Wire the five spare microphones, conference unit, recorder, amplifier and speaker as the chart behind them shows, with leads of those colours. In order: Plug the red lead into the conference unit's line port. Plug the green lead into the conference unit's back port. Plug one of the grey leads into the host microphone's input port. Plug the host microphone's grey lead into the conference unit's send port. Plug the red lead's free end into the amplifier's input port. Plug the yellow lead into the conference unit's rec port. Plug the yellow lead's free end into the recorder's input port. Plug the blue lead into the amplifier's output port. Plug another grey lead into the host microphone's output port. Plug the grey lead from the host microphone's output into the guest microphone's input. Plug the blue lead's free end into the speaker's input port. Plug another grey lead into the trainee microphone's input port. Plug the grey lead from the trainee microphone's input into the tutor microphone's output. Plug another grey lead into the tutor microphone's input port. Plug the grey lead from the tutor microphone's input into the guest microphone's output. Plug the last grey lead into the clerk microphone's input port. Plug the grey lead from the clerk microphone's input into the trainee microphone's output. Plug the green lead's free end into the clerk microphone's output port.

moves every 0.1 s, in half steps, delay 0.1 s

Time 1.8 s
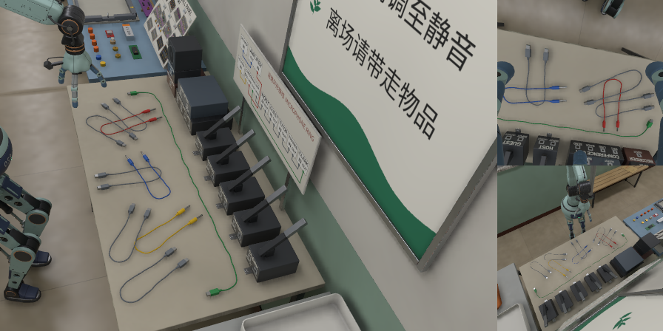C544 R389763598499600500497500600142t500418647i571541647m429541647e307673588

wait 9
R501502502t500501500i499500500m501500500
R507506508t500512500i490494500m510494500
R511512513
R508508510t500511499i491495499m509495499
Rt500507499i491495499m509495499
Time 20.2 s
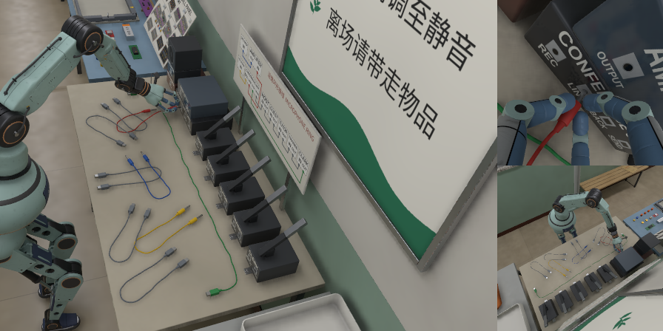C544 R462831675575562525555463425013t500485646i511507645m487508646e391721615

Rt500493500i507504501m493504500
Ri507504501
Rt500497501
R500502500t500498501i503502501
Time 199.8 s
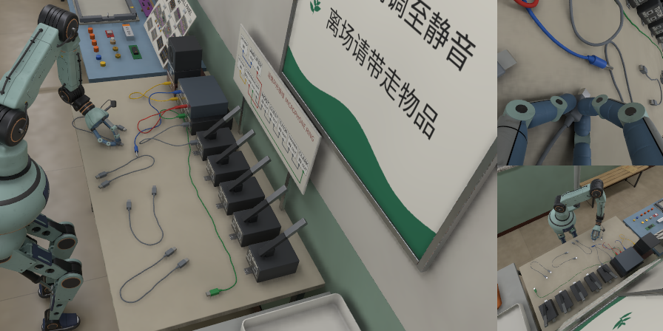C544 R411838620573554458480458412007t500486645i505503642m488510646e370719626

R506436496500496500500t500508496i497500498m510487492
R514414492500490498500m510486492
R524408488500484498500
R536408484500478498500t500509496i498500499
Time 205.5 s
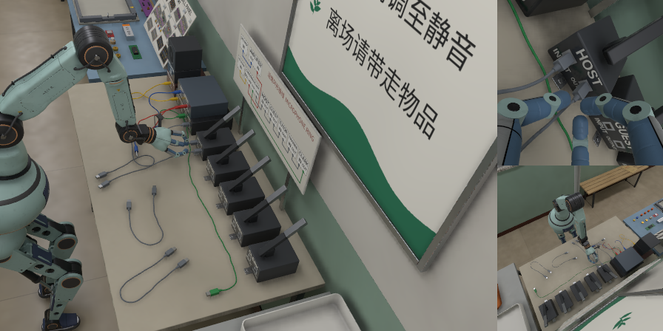C544 R472823607575552540563458435023t500478646i512507643m481511646e407704574

R386484489498442500500
R388488493498438500500i504502502
R390490503498436502500
R392492515500434502500
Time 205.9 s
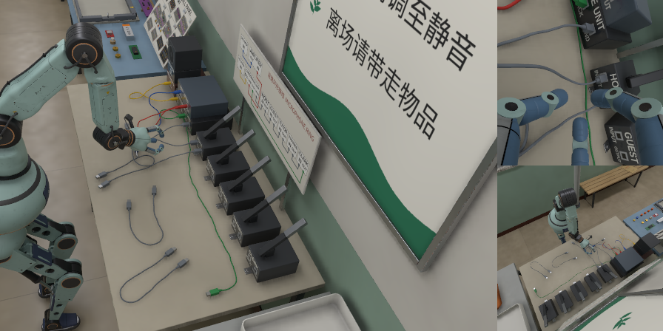C544 R447820606553553566584457467030t500477647i520511646m480512646e405699564

R398498539500434502500
R408504562498436502500
R424512582498440500500
R438522590500446500500
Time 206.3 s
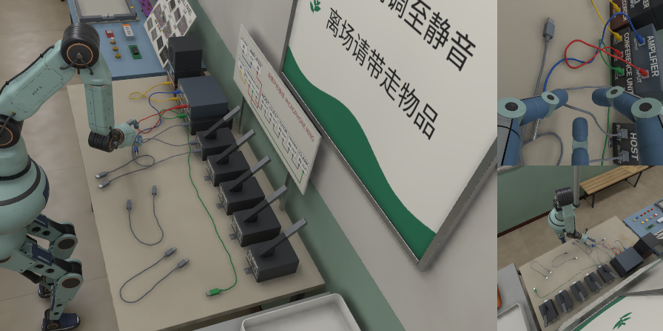C544 R425819616517554582590458509031t500477647i520511647m480512646e405699566

R454538582500458500500
R466550568500472500500
R480546542500486500500
R492534520
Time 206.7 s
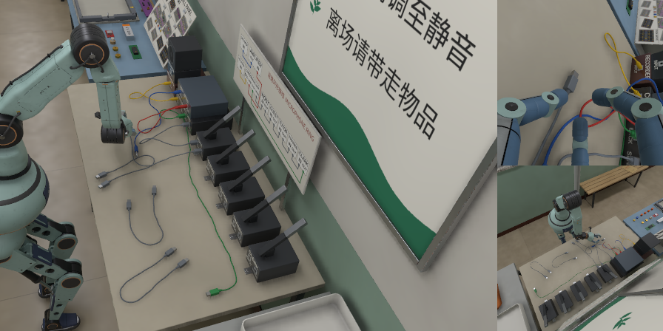C544 R415828633495554584585458533031t500477647i520511647m480512646e409708577

R498518506500498500500
hold
R500502500
hold
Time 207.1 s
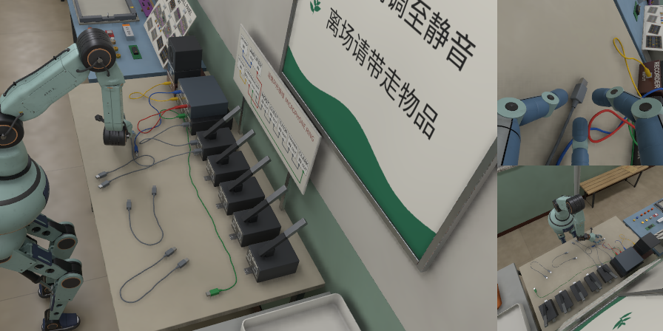C544 R415831634493554584584458534031t500477647i520511647m480512646e411711578

R502502502
R504506518500496500500
R508510536500490500500
R510514544500488500500
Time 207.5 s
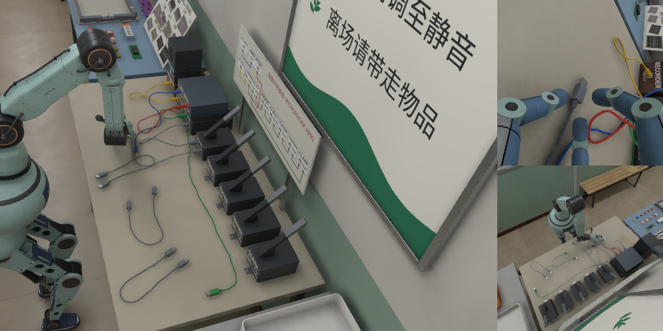C544 R415832637491554584583458536031t500477647i520511647m480512646e411712580

R508514542500490500500
R502518528500494500500
R498522514t500506500i494497500m504498501
R498518504t500512500i489494500m509495501
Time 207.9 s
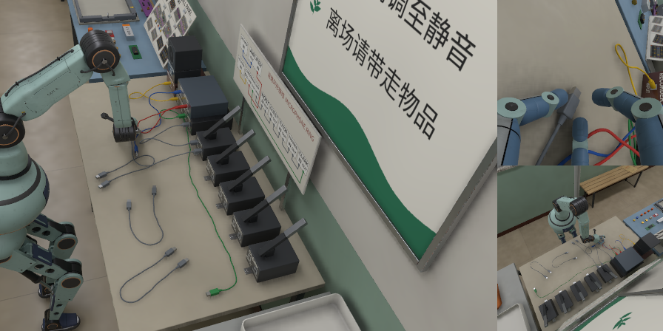C544 R416836644486554583581458541031t500477647i520511647m480512646e413717585

R500510502m510494501
R502506500t500503499i495497498m504497498
R502506500t500505496i493496495m508494494
Rt500509494i489494492m513490490
